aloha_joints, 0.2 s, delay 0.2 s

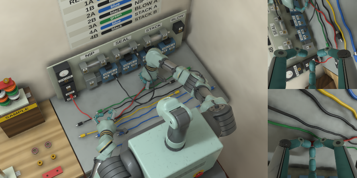R joints 47 20 -46 51 82 -96 -39, 577 -215 15, -2 16 -99, 9 98 16, 9, tips 0 -13 131, 10 6 131, -10 6 131. L joints -2 25 -36 124 8 -53 62, 454 80 140, 82 -38 -43, -51 -14 -85, 29, tips 0 23 133, 20 -11 132, -19 -11 132. Torso joints 508. Base. Camera -333 335 1761, 45 -23 -86, -47 -88 -1
[-0.029, 0.440, -0.630, 2.158, 0.134, -0.928, 1.077, 0.21, 0.000, 0.023, 0.133, 0.020, -0.011, 0.132, -0.019, -0.011, 0.132, 0.826, 0.342, -0.805, 0.885, 1.431, -1.675, -0.683, 0.06, 0.000, -0.013, 0.131, 0.010, 0.006, 0.131, -0.010, 0.006, 0.131, 0.508, 0.000, 0.000, 0.000]

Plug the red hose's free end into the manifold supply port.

[-0.027, 0.440, -0.630, 2.157, 0.136, -0.928, 1.077, 0.21, 0.000, 0.023, 0.133, 0.020, -0.011, 0.132, -0.020, -0.011, 0.132, 0.826, 0.333, -0.804, 0.854, 1.420, -1.652, -0.710, 0.14, 0.000, -0.019, 0.134, 0.015, 0.009, 0.132, -0.015, 0.009, 0.132, 0.508, 0.000, 0.000, 0.000]
